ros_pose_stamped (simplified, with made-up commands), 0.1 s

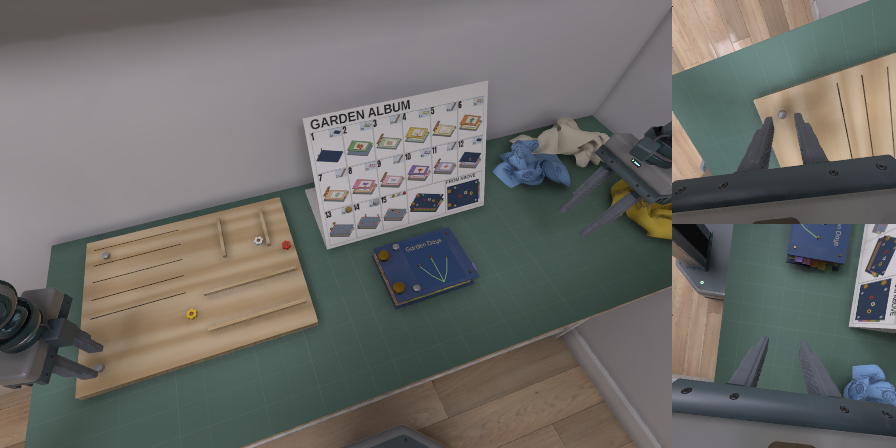R 469 -464 940, 0 26 -97, 100 0 0, 50. L 514 495 861, 0 -1 -100, 98 -17 0, 34. Base. Camera 223 143 1522, 54 -19 -82, -32 -95 1
right_pose: {position: {x: 0.4690, y: -0.4640, z: 0.9396}, orientation: {x: -0.701, y: -0.701, z: -0.091, w: 0.092}}
right_gripper: {position: 0.0498}
left_pose: {position: {x: 0.5140, y: 0.4948, z: 0.8608}, orientation: {x: 0.766, y: 0.643, z: -0.002, w: 0.005}}
left_gripper: {position: 0.0337}
base: {forward: 0.0000, left: 0.0000, turn_left: 0.000}

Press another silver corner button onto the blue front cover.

right_pose: {position: {x: 0.4690, y: -0.4641, z: 0.9395}, orientation: {x: -0.701, y: -0.701, z: -0.091, w: 0.092}}
left_pose: {position: {x: 0.5137, y: 0.5011, z: 0.8588}, orientation: {x: 0.766, y: 0.643, z: 0.001, w: 0.002}}
